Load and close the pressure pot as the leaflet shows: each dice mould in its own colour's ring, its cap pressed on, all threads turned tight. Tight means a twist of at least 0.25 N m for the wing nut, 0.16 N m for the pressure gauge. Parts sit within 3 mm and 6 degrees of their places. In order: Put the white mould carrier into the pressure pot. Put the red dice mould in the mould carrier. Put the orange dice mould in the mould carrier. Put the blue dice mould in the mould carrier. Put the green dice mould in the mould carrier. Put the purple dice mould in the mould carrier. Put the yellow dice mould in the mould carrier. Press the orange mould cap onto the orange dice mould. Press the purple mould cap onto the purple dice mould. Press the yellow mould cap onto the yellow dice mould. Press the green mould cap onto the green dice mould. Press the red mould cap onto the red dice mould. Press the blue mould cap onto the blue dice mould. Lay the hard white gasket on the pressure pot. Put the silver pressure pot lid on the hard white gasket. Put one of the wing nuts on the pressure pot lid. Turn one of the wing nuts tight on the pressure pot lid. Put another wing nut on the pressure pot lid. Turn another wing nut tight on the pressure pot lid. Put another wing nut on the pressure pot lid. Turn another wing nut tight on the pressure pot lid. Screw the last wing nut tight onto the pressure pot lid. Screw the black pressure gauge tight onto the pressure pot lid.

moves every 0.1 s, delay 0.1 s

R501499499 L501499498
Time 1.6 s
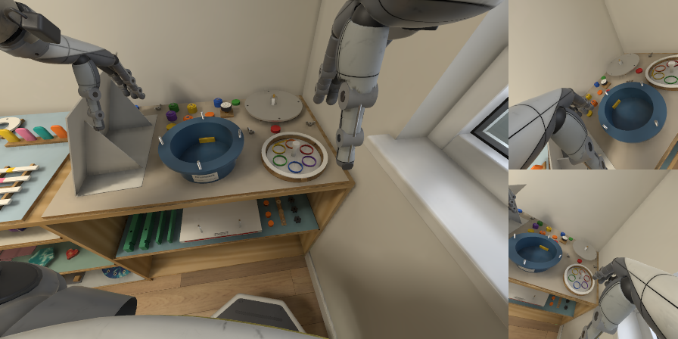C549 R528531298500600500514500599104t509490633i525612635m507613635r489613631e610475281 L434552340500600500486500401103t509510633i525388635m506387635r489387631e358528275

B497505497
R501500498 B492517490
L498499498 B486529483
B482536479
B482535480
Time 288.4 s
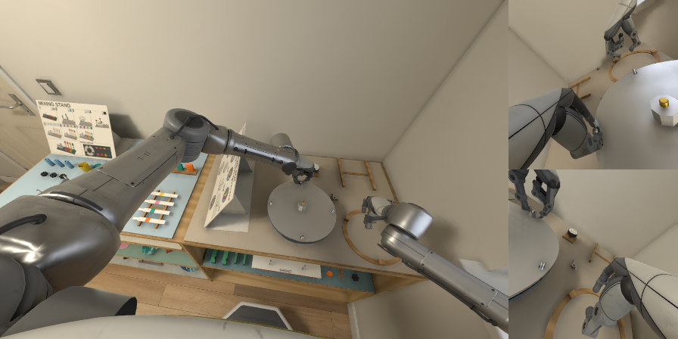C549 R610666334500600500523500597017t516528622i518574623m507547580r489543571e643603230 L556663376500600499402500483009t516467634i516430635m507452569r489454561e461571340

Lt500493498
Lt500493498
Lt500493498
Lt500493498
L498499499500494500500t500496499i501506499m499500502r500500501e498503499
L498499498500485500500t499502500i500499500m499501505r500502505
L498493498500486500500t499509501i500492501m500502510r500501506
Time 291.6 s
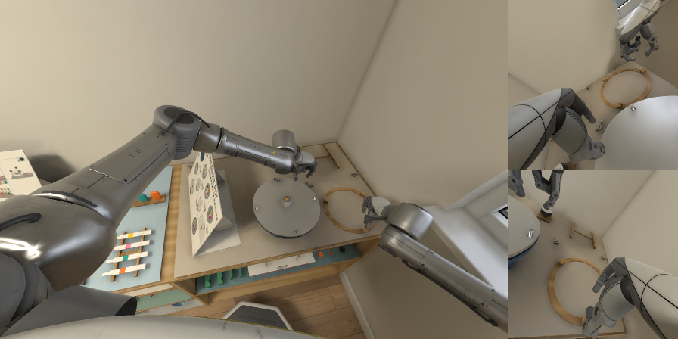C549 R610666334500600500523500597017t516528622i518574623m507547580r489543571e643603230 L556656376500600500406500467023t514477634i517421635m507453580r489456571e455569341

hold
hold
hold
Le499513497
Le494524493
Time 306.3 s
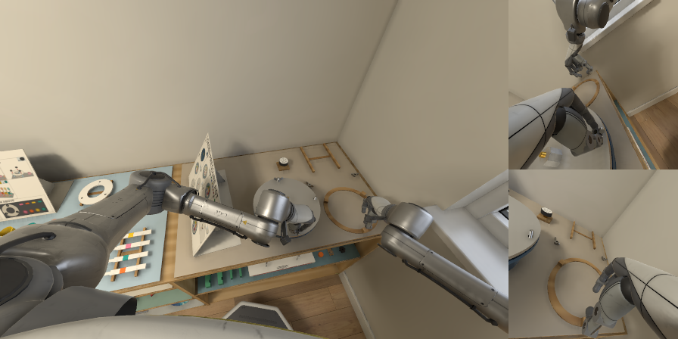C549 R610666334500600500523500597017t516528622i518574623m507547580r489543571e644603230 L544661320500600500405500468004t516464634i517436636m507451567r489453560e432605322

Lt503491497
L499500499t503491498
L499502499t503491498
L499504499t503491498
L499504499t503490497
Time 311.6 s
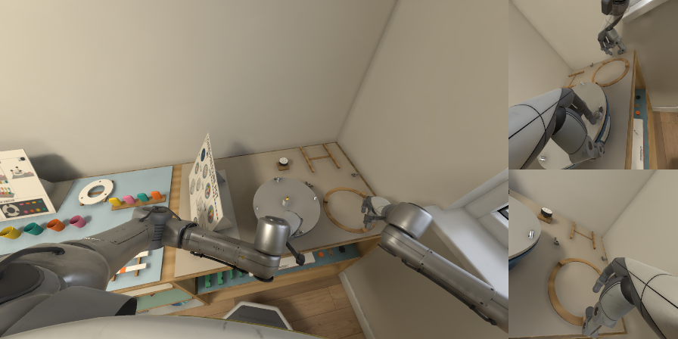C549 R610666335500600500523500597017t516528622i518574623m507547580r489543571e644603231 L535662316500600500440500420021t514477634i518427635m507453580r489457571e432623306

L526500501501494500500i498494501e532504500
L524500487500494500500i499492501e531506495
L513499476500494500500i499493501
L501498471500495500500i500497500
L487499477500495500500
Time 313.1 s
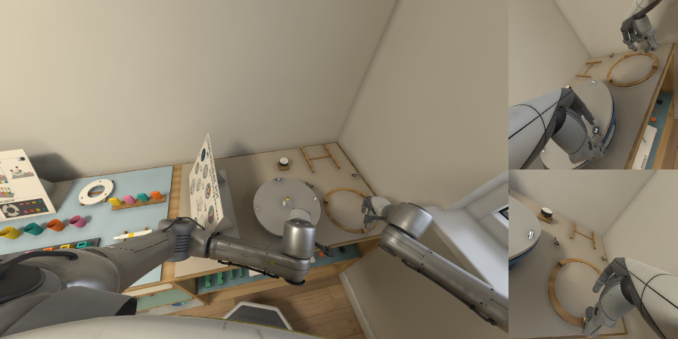C549 R610666334500600500523500597017t516528622i518574623m507547580r489543571e644603230 L545662317500600500470500405023t514477634i515422635m507453580r489457571e450629299

L493499474501495499500
L483499484500495500500i501506500
L478499495500495500500i501508500
L482500500i500509499
L489500501500498501500i499508499
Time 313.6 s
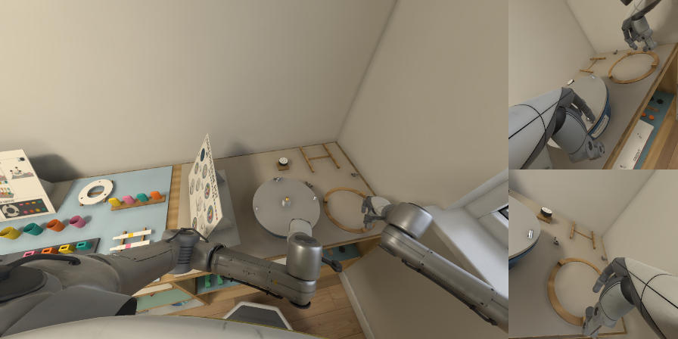C549 R610666335500600500523500597017t516528622i518574623m507547580r489543571e643603231 L542662309501600500479500402026t514477634i518416636m507453580r489457571e450633293

Li496509499
Li495509499
L494499500t500499500i495504499
L495492503t501496500i496504499
L496485509i497507499
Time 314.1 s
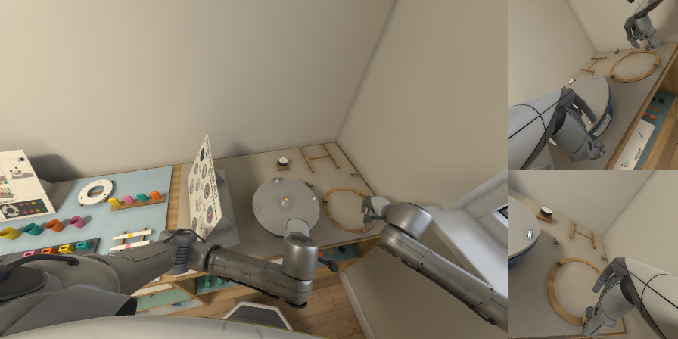C549 R610666335500600500523500597017t516528622i518574623m507547580r489543571e642603231 L540662309501600500479500402024t514477634i520419636m507453580r489457571e449633293

L501488522t501496500i497508499e508491514
L506497531t500496500i497503500e509489517
L507508522i499504500e506494509
L504513509t501496500i500504500
L501509500t500497499i500503499
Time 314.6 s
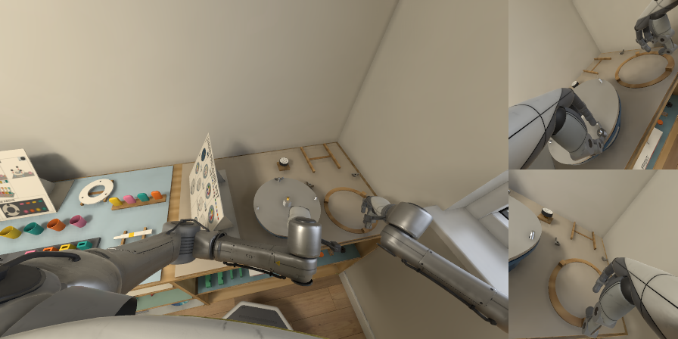C549 R610666335500600500523500597017t516528622i518574623m507547580r489543571e644603230 L544660320500600500481500402016t515473634i516428635m507453580r489457571e452629297

Lt501490498i501507498m500500497r500500497
L500505500t501490498
Lt501490498m500500496r500500497
L500501500500503500500t501491498i501507499m500500497r500500497
L499500498500517500500t500492498m500500497r500500497
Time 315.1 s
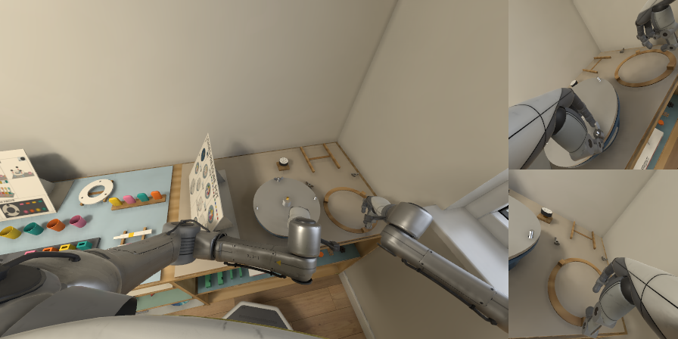C549 R610666335500600500523500597017t516528622i518574623m507547580r489543571e643603231 L544662321500600500481500402012t515470634i516431634m507453577r489457568e452630298

L499500498500532499500t500493499m500500497r500500497e469482526
L499500498500539499500t500493499i501506499m500500497r500499497
L498500499500539499500
L498500499499534500500t500493498i501507498m500500497r500499497e475473529
L499500499499528500500t500492498m500500497
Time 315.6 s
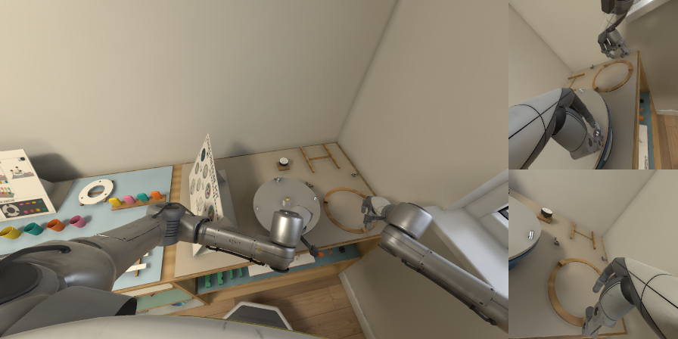C549 R610666335500600500523500597017t516528622i518574623m507547580r489543571e644603231 L544662320500600501435501424009t516468634i516431635m507453572r489456563e440621309

L499500499499525499500
L498500499500524499500t500492498m500499498r500499499
L498500500500525499500e492471523
L499500500499525500500
L499500500499524500500
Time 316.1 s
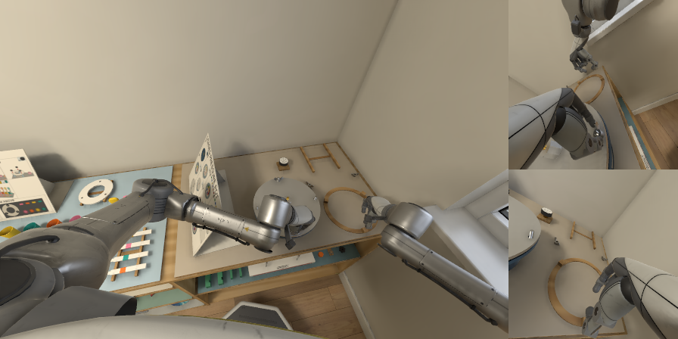C549 R611666335500600500523500597017t516528622i518574623m507547580r489543571e644603231 L544662320500600501406500466010t516468634i516431635m507452568r489454561e432605323

L499500500500525500500
L499500500500525500500
L499500500500525500500
L499500500500525500500
L499500500499525500500
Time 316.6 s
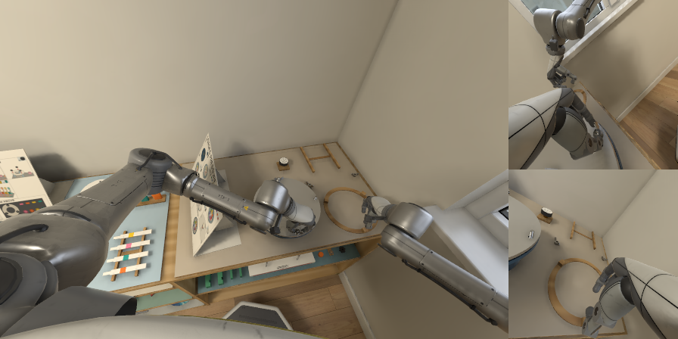C549 R611666335500600500523500597017t516528622i518574623m507547580r489543571e644603231 L544662320500600501400500503010t516468634i516430635m507452568r489454561e434591332

L500500500499520500500e522457519
L500500500500513500500
L500499500500511500500
L500500500500511500500e520471510
L499500499500499500500
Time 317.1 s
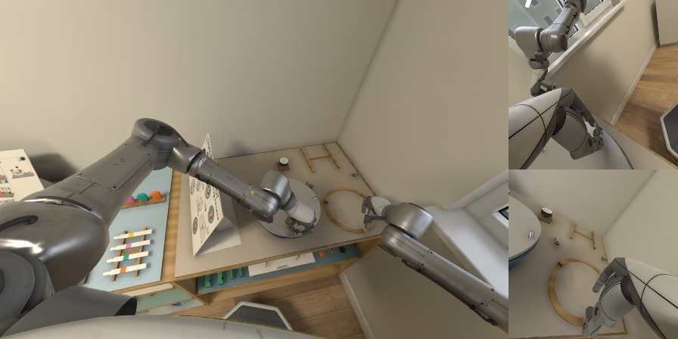C549 R611666335500600500523500597017t516528622i518574623m507547580r489543571e644603231 L544662320500600499405500532010t516467633i516429635m507452568r489454561e443573340

hold
L499499499
hold
hold
hold
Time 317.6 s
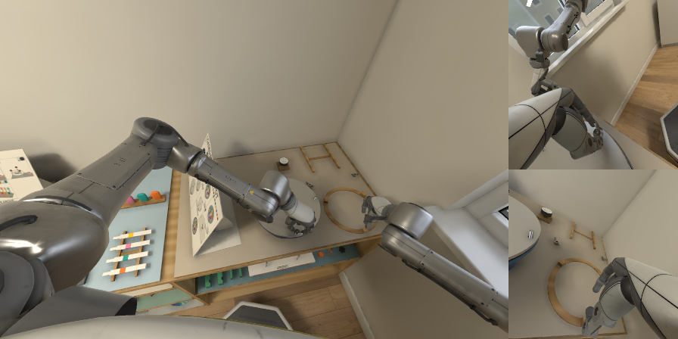C549 R611666334500600500523500597017t516528622i518574623m507547580r489543571e644603230 L544662320500600499404500528009t516466633i516429635m507452568r489454561e440576339

Rt499497503i499505505
Rt497488510i498517511
Rt495474512i499529511
Rt494470507i500530504
Rt496476500
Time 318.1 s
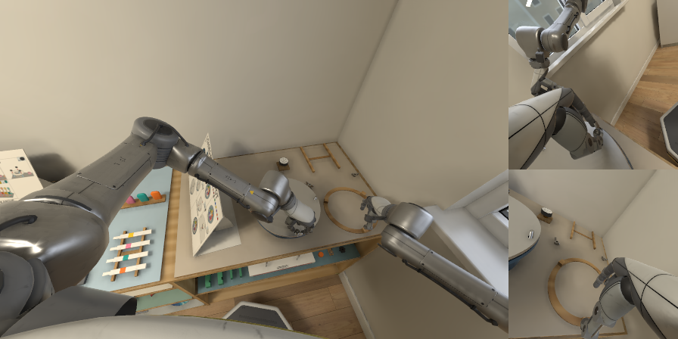C549 R610666334500600500523500597050t512508635i516600636m507547580r489543571e644603230 L544662320500600499404500528009t516466633i516429635m507452568r489454561e440576339

hold
hold
Ri500501500
hold
L499499499500500500500
hold
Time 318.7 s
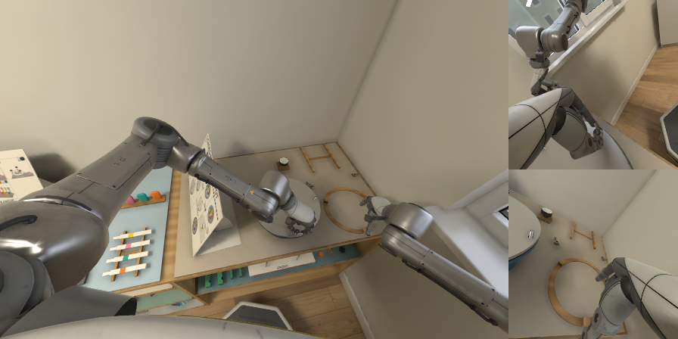C549 R610666334500600500523500597074t509490633i516612634m507547580r489543571e644603230 L544662320500600499404500528009t516466633i516429635m507452568r489454561e440576339

hold
hold
R492502510500503500500t501505501i500498501 L499500499501493500500t500494499r500499500
R484506523500506500500t501508501i500495501 L499498499501485500500t500499500i501504499m500500502r500500502
R477509534500508500500t501510500i500492501 L496486503500488500500t499506500i500496500m500501505r500502506
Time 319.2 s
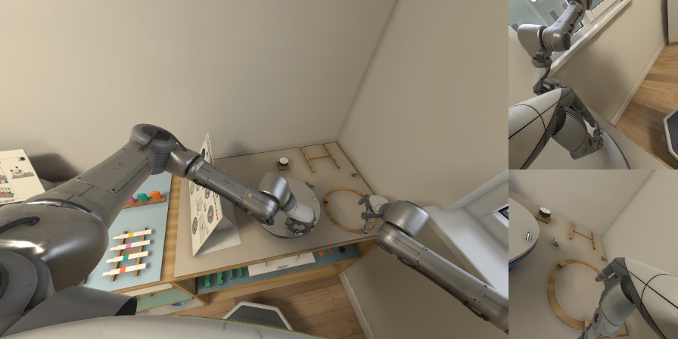C549 R608667338500600500526500597070t509493634i516611635m507547580r489543571e642605232 L543662320499600500402500519008t516466633i516431635m507452568r489454561e438580338

R473511540500510499500t502510500i500491500 L493474508500494499500t498511501i500490501m499501510r500503508
R472511542500511499500t502510500i500490500 L485470519501495500500m499501506r500501506
R471511542500512500500t502510500i500490500e461521548 L477470530500493500500m500500503r500500505
R471511542501512500500t502510500i500490500e460516547 L473470535500491500500m500500502
R471511543501511499500t502510500i500490500 L473471537500490500500
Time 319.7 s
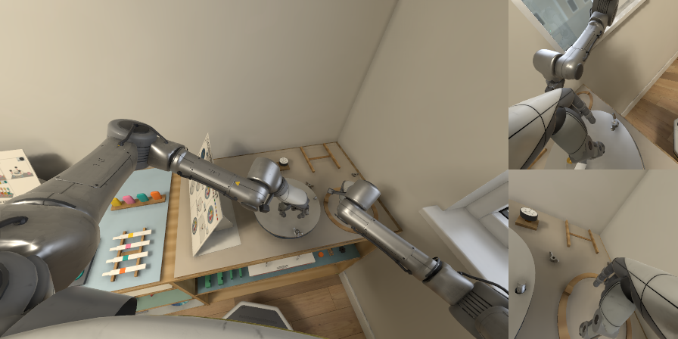C549 R593674362499600499547501588043t512511634i516593635m507547580r489543571e621620259 L535647332500600500400500501023t514477635i517422636m507453577r489456571e425572337

R471512543501511499500t502510500i500490500 L473472538500490500500m500500502
R472511543501511499500t501508500i500490500 L473472539500491500500m500500502
R472511542501511499500t499500500i500497500 L473473538500491500500
R473510540501511499500t500504499i501493499m500500497r500500497 L473472537501490500500m500499501
R478508532501509500500t500498500i500497500m499500500r500500501 L473472537501490500500
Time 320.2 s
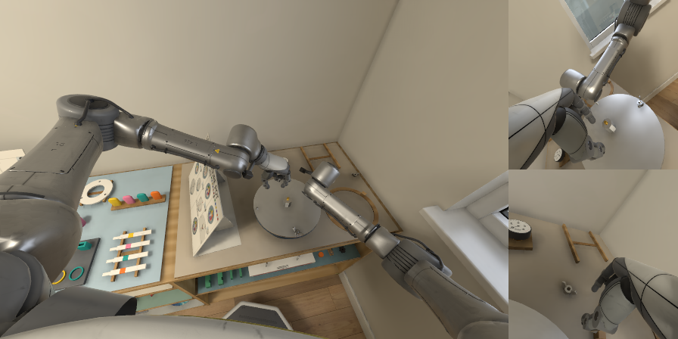C549 R580681383500600499562501578029t514520634i516582635m507547580r489543571e600622278 L522634352501600500401501485023t514477635i517422636m507454580r489456571e414560336

R485505522501506500500t500502500r500500501 L473472538500491501500e487469497
R493502510501503499500i500499500 L474472537500491501500e490468498
R499500502t500507499i500494499m500500499r500500498e495496507 L476473535500491500500
Rt500501500i499500500m500500501r499500500 L481478528500492500500
Rt500502500i500498500m500500501r500501500 L487483520501494501500
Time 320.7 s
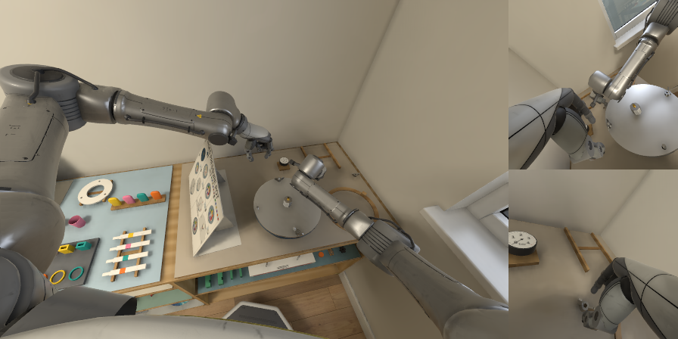C549 R575683392500600500568500573021t514525633i516576635m506547579r489543570e588619289 L507618374501600500406501467024t514477635i517421636m507453580r489456571e405542333

Rt500498501i500503501r500500501 L493492509
hold
L500499499500500500500
hold
hold
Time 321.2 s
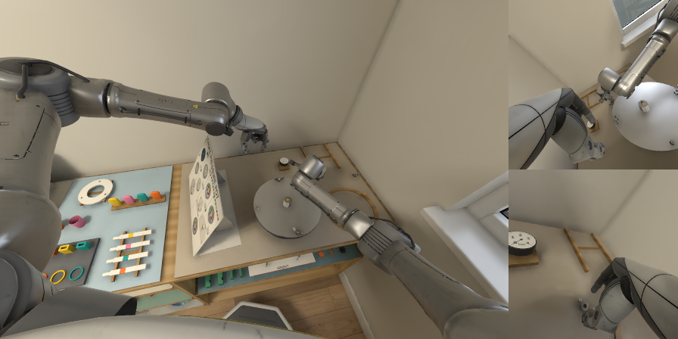C549 R575683392500600500568500573024t514523634i517579636m506547580r489543571e588619289 L505616376500600500407500464024t514477635i517421636m507453580r489456571e404541332

hold
hold
hold
R502499499 L502500498
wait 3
R502507499t501504500i500495500
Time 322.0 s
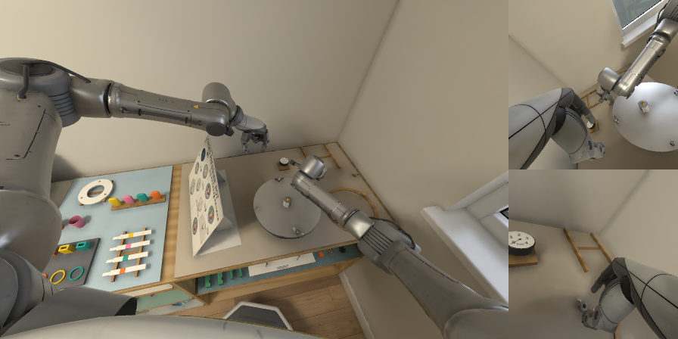C549 R575683392500600500568500573024t514523634i517579636m506547580r489543571e588619289 L506616376500600500407500465024t514477635i517421636m507453580r489456571e404541333

R503515499t501506500i500493500
R501516498i500493499
R500513498t501505500i500493499
R500507499t501504500i500494500
Rt501504500
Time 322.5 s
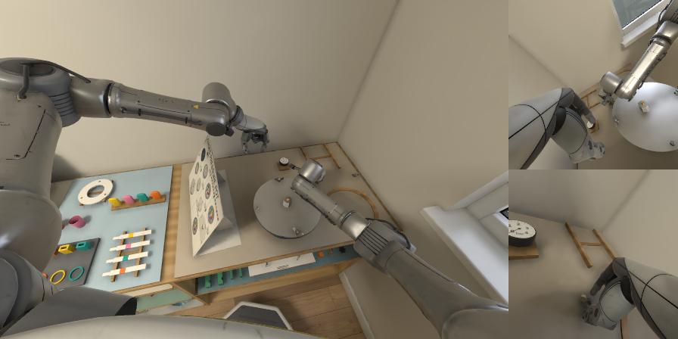C549 R576690392500600500568500573014t515529634i517571635m506547580r489543571e585620289 L506616376500600500407500465024t514477635i517421636m507453580r489456571e404541333

R500500498t501504500i500495500
Rt501505500i501493500
Rt501505500i501492499
Rt501505500i501491499
R500501498500500501500t500501500
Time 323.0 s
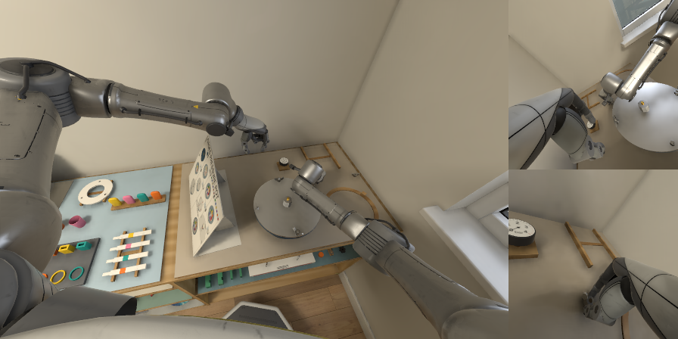C549 R576690392501600500568499573006t516535634i517567637m506547580r489543571e585620290 L506616376500600500407500465024t514477635i517421636m507453580r489456571e404541333

Rt500505498i501490497m500500499r500500499
Rt501509497i502487496m500500496r500500497
Rt501510497r500500497
R499498497t501510497m500500497r500500497
R498488497t501510497m500500497r500500497
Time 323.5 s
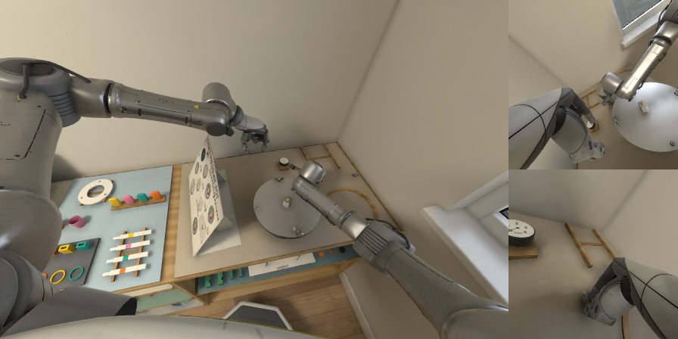C549 R576690392500600501568500573004t516536634i517565636m506547577r489543569e585620289 L506616376500600500407500465024t514477635i517421636m507453580r489456571e404541333

R497474496t500508498i501490497m500500497r500500497
R491462492500497500500t500507498i501491497m500500497r500501497e514497498
R484456487500493500500t501508498i502490497m500500497r500501497e517497496
R480454484499491500500t501510498m500500497e515497496
R478456482499490500500t501511497i502490497m500500497r500501498e511498498
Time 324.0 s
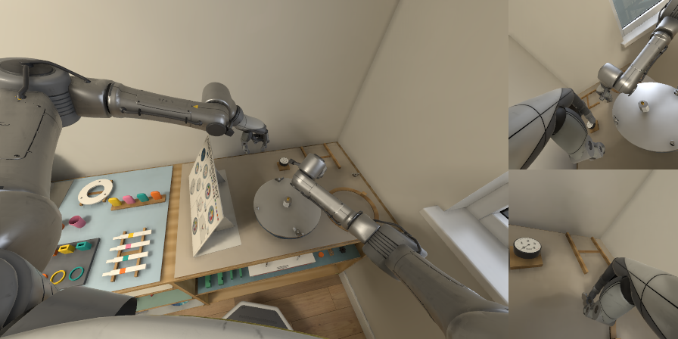C549 R570673388500600501563499578005t516535634i517564636m507548572r489544563e593620286 L506616376500600500407500465024t514477635i517421636m507453580r489456571e404541333

R471466479499488500500t501511497i501490497m500500497r500501498e507501496
R465478474499486500500t501510497m500501497r500501498e504503494
R461487471499484500500t501510497r500501498
R458491469499483500500
R457493469499483500500
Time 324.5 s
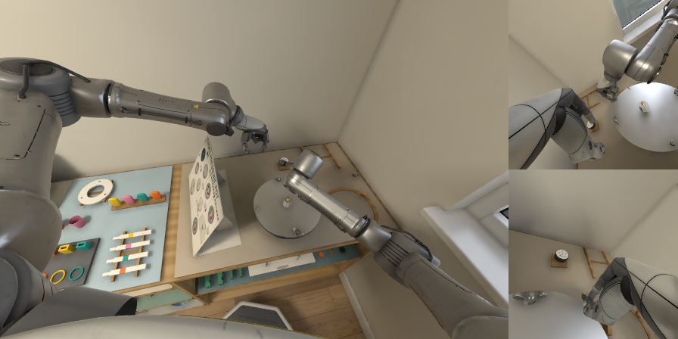C549 R555660377500600501544499590005t516536634i517564636m507549568r489546561e596622282 L506616376500600500407500465024t514477635i517421636m507453580r489456571e404541333

R457493469499483500500
R458493469499483501500e498503496
R459493469500483501500e498502498
R458493468500482500500
R458493469499483500500
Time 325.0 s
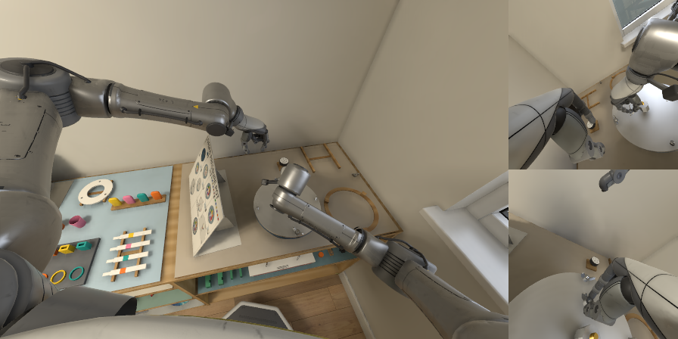C549 R532656360500600501514499599005t516536634i517564636m507549568r489546560e595625278 L506616376500600500407500465024t514477635i517421636m507453580r489456571e404541333

R459492469499483501500
R460492470499484501500
R468494476499487500500e492499505
R478495483500490500500e495498506
R489497491e498499503
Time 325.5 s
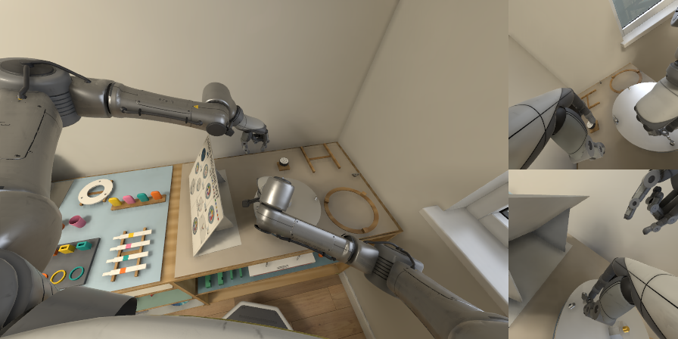C549 R511653345501600500485500599005t516536634i517564636m507549568r489546560e590627279 L506616377500600500407500465024t514477635i517421636m507453580r489456571e405541333

R497499496t501508498i502491497
Rt501506498i501494498m500499501r500500502
R501499499499500501500t501505499m500499503r500499503
Rt501507498m500499504r500499504
hold
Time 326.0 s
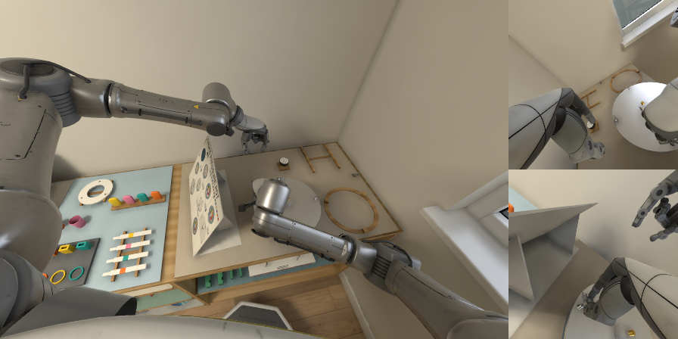C549 R508653343500600500481500598005t516535634i517564636m507548569r489546562e589626279 L506616377500600500407500465024t514477635i517421636m507453580r489456571e404541333

hold
R501510501
R501519502
R502518501
R501512500
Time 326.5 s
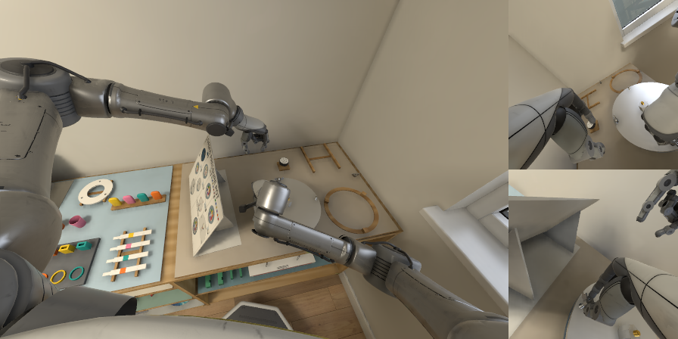C549 R508657344500600499480501598005t516536634i517565636m507548572r489545564e589627278 L506616377500600500407500465024t514477635i517421636m507453580r489456571e405541333

R501507499t501506499m500500501
hold
Rr500499501
hold
hold
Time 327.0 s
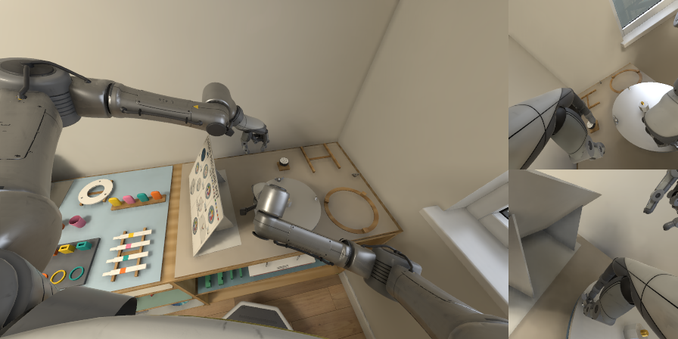C549 R508661344500600500481500598005t516535635i517565636m507548573r489545565e589628277 L506616377500600500407500465024t514477635i517421636m507453580r489456571e404541333

R500501498
R500504498
R501505499
hold
R501500499
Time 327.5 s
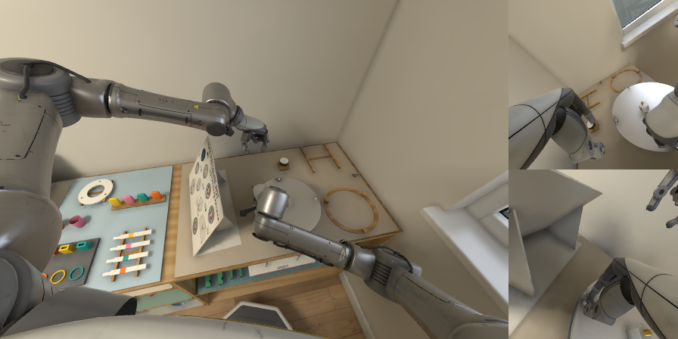C549 R508662344500600500480500598005t516535635i517565636m507548573r489544565e589629276 L506616377500600500407500465024t514477635i517421636m507453580r489456571e405541333

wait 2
Rt500504499i500496499
R500498499t500501500i500499500
R500497498t500499500i500501500
R500496497
R504496496t500499500i500501500
R508496494t500498500
R511497492t499495500i499503499
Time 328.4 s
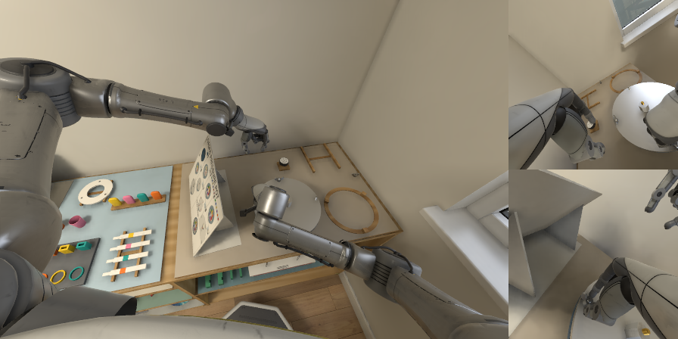C549 R509661343500600500481500598007t516534635i517568637m507548573r489544565e590629275 L506616376500600500407500465024t514477635i517421636m507453580r489456571e405541333

R510499492t499493499i500507498m500500502r500499503e511498497
R506500494t499491500i500510498m500499504r500499504
Rt499492500i500511498m500498504r500500504
Rt500496500i500505500m500499504r500500503
Ri500500501m500501503
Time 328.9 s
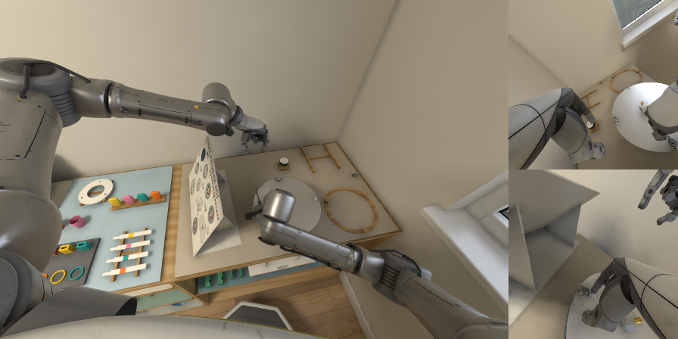C549 R512661341500600500480500598023t514524634i516579635m507546577r489543569e593628274 L506616377500600500407500465024t514477635i517421636m507453580r489456571e404541333

R502499497501499500500m500501502
R507499489501497500500i500498500
R510499481500494500500
R501500478500493500500
R489500479500493500500i500495500
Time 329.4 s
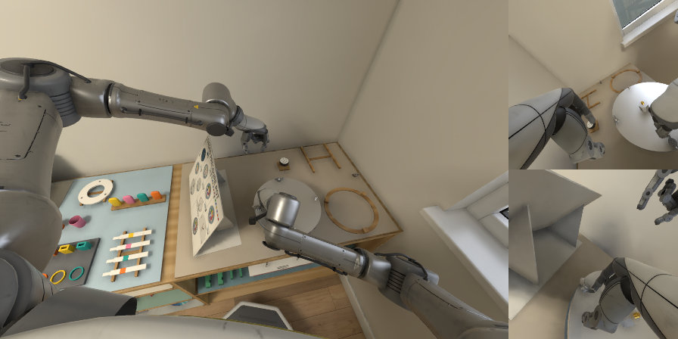C549 R514661337500600500476499597026t514523634i516583635m507547580r489543571e598628271 L506616376500600500407500465024t514477635i517421636m507453580r489456571e405541333

R479500489499492500500i501494500
R476500502499492500500i501493500
R481499515500492500500i502495500
R491499524500492500500i501499500e499487523
R507499525500493500500i500503500e512484519
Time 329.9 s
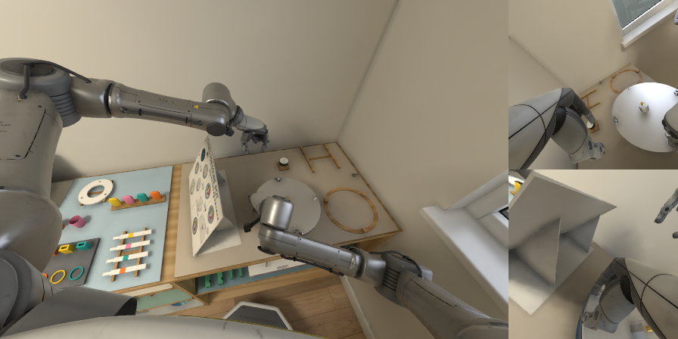C549 R506661336500600500463500593021t514523634i517573635m507547580r489543571e594628275 L506616377500600500407500465024t514477635i517421636m507453580r489456571e404541333

R521499519500493501500i499505501
R528499506500493501500i499506501
R529499493500493500500i499506501
R519499481500493500500
R507499475500493500500i499498499
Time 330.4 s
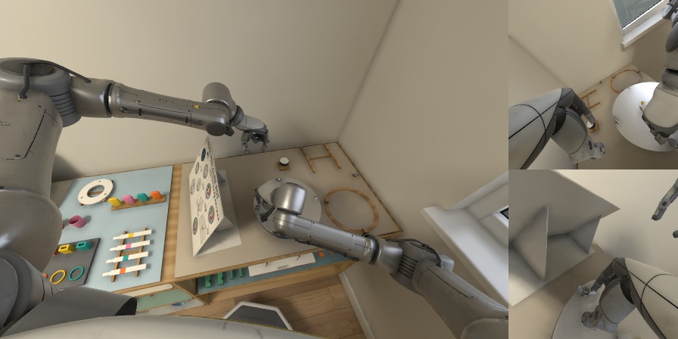C549 R515661341500600500450500587025t514523634i517581636m507547580r489543571e605621277 L506616376500600500406500465024t514477635i517421636m507453580r489456571e405541333

R492500477500493500500i500495499
R482500485500492500500i501493499
R477499498500492500500i501493499
R477500510500492500500i502495500
R487500521499492500500
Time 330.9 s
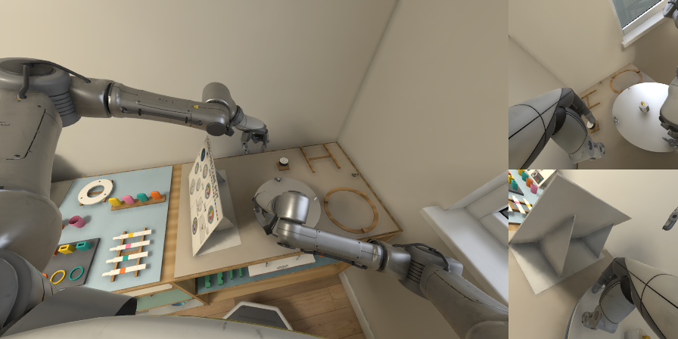C549 R510661334500600501439500579023t514523634i516576635m507547580r489543571e605621277 L505616377500600500407500465024t514477635i517421636m507453580r489456571e404541333

R500499527500493500500i500503501e503480523
R515499523500493501500i499505501e514479515
R526499513500493501500i499506501e523481506
R529499499500493501500i499505500
R524498486501493500500
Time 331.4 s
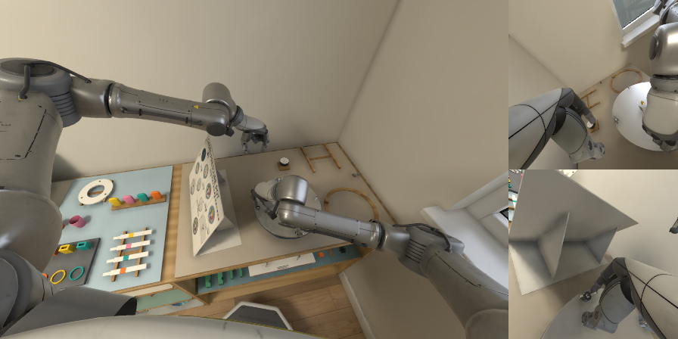C549 R513662344500600500428500569024t514523634i517579636m507547580r489543571e609612285 L506616376500600500407500465024t514477635i517421636m507453580r489456571e405541333

R512499478500493500500
R498499476500493500500i500495500
R485499482500493500500i501493500
R476500491499492500500i502492500
R476500504499492500500i502494499
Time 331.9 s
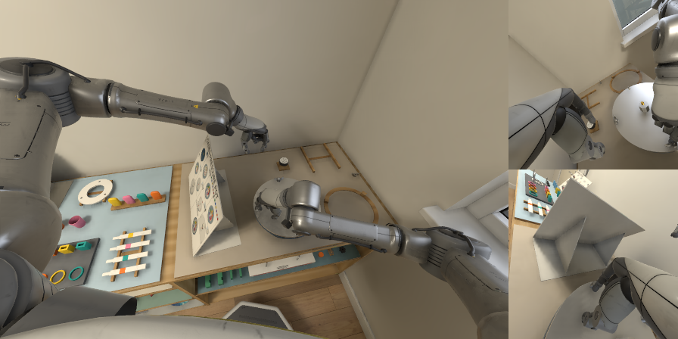C549 R515661336500600501420499559025t514523634i515582636m507547580r489543571e615610282 L505616376500600500407500465024t514477635i517421636m507453580r489456571e404541333

R482499518500492500500
R495500525500492500500i500503500
R508499526500493500500i499506501
R521499518500493500500i499506501
R528499506500493500500i499505501
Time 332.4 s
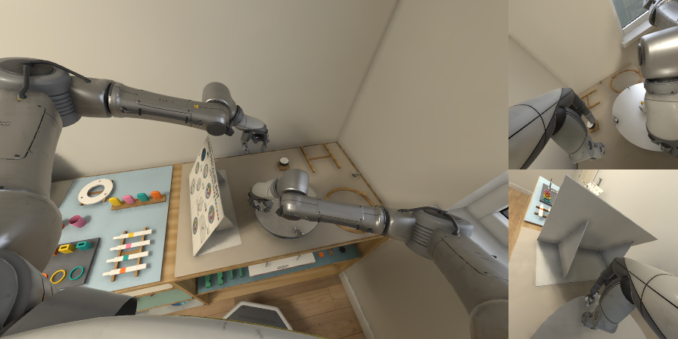C549 R510662344500600500412500547022t514523634i517575635m507547580r489543571e611604293 L506616377500600500407500464024t514477635i517421636m507453580r489456571e405541333

R526499491500494500500i499501500
R518499480500493500500i499498500
R504499476500493500500i500495500
R490499478500493500500i501493500
R479500487500492500500i502493499
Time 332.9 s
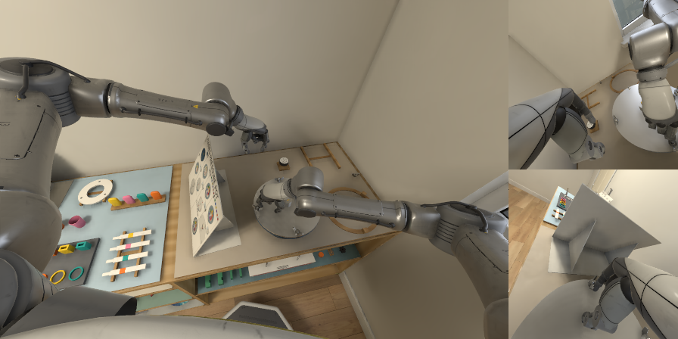C549 R519662340500600501406500535026t514523634i514584636m507547580r489543571e619597291 L506616376500600500406500465024t514477635i517421636m507453580r489456571e404541333

R474501498499492500500i502495499
R478500513499492500500
R488499524500492500500i500503501
R503499527500493500500i499505501
R515498522500493500500i499505501
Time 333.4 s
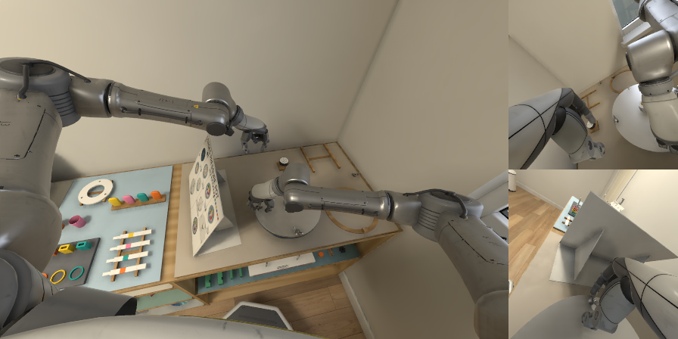C549 R510662344500600500402500519022t514523634i518575635m507547580r489543571e611592302 L506616377500600500407500464024t514477635i517421636m507453580r489456571e405541333

R524498510501493500500i499503500
R527499497501493500500i499500500
R518499486500493500500i499497500
R508499480500494500500i500495500e507493498
R502499484500496500500i501493500
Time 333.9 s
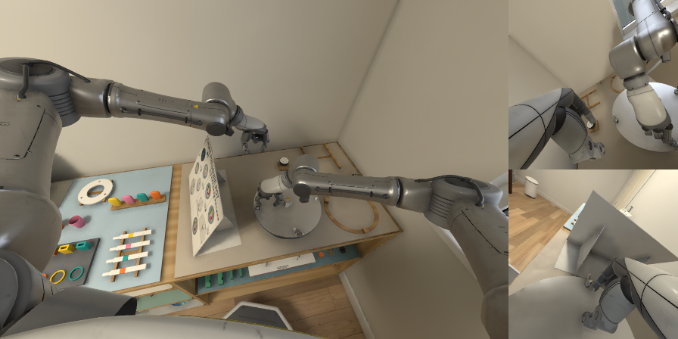C549 R519662345500600501400500507026t514523634i515584636m507547580r489543571e615586301 L506616376500600500406500465024t514477635i517421636m507453580r489456571e404541332

hold
Ri502494499
hold
hold
hold
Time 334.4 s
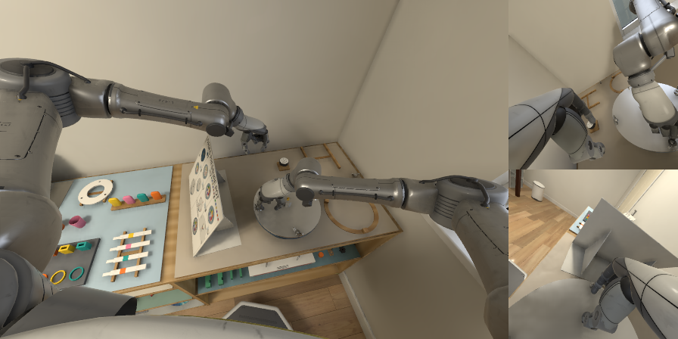C549 R519662342500600501400500504023t514523634i516576635m507547580r489543571e617586300 L506617376500600500407500465024t514477635i517421636m507453580r489456571e404541333

Ri501501500
Ri500500501
R497493499t501504500i500498501
R493485499t501505500i500497500
R481487502t501505500i500494500
